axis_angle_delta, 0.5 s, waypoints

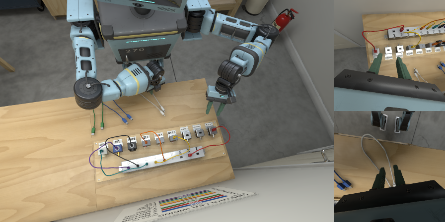R 266 20 917, 1 0 -100, -36 93 -1, 24. L 496 251 1094, 48 -17 -86, -33 -94 0, 39. Base. Camera 706 -73 1847, -31 14 -94, 19 98 9

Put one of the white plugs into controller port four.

right position: 0.0 -0.1 -4.5; rotation: -0.14 0.12 0.98 0.5; gripper: 0.0
left position: 0.0 0.0 -0.1; rotation: 0.15 0.96 0.25 0.1
base: 0.0 0.0 0.0
